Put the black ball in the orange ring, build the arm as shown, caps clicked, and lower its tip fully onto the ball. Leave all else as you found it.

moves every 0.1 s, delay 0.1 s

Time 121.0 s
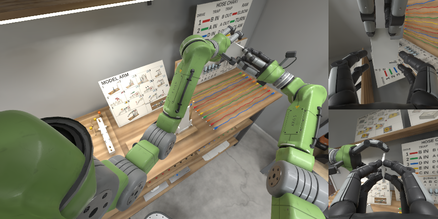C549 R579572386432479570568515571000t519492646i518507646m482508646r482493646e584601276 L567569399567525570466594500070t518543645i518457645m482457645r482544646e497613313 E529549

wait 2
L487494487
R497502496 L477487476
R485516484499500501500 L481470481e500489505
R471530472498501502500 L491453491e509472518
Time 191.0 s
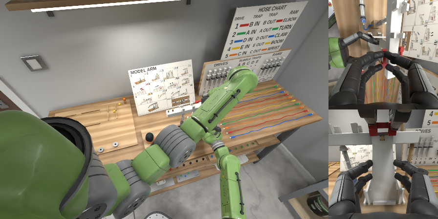C549 R553657372471500596596500529044t519470646i518530646m482535646r482465646e555644238 L554633372481592535474461588000t519508642i518494641m482492645r482513646e510599303 E529549

L499501499t500473483i500536474
L498499499t500474483i500535474
L497498501t500473483i500536473
L497499504500500499500
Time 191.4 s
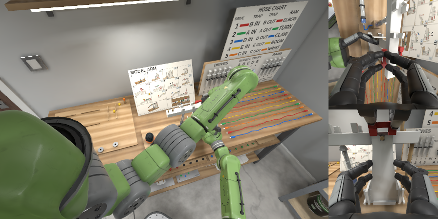C549 R553657372471500596596500529044t519470646i518530646m482535646r482465646e555644237 L553633371481592534474461588000t519508643i518494642m482491645r482513646e509599303 E529549

L499499504497500499500
L502499504494501498500t500472482i500537472
L503500504493501498500
L504502504491501503500
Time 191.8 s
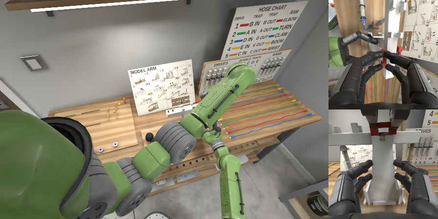C549 R553657372471500596596500529044t519470646i518530646m482535646r482465646e555644237 L554632373482594530474466590000t518508643i518494642m482491645r482513646e510597305 E529549

L504503504490500507500
L502502503492497505500
L500502502493495501500
L499503500495497499500
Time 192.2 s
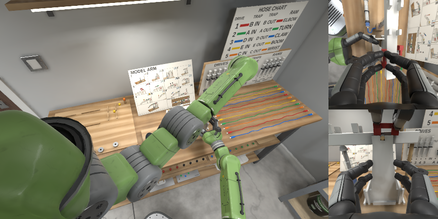C549 R553657372471500596596500529044t519470646i518530646m482535646r482465646e555644237 L555632375476595517474476594000t518508643i518494643m482491645r482513646e515587312 E529549

L498503498497500498500
L497504496495501498500t500471481i500538471m500542469r500455467
L496504496493501498500
L497504498495501499500e499500506
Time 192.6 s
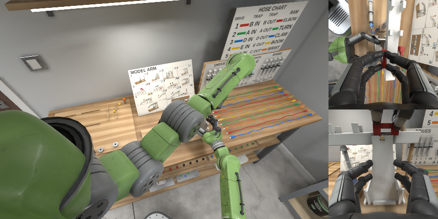C549 R553657372471500596596500529044t519470646i518530646m482535646r482465646e555644237 L555632374477597510472484595000t518508644i518494643m482492644r482513646e515584314 E529549

Le500504503
L498504498499500500500
Lt500471480i500538469m500541470
L498503498
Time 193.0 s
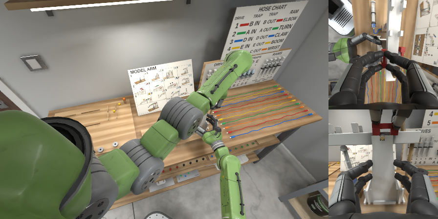C549 R553657372471500596596500529044t519470646i518530646m482535646r482465646e555644237 L554632374479598506472488595000t518508644i518493643m482492644r482513646e514583316 E529549

L498501498
L499498499
L499495500
L500493499501500500500
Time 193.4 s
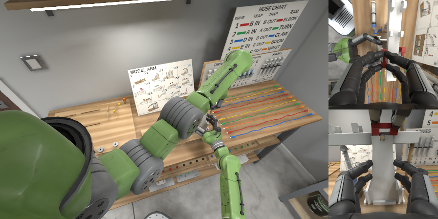C549 R553657372471500596596500529044t519470646i518530646m482535646r482465646e555644237 L554632374479598505472489595000t519508644i518493643m482492645r482513646e514582316 E529549

L499493496506500500500
L498495493511501500500m500541471r500455469
L498496493513501499500
L498497493513501499500
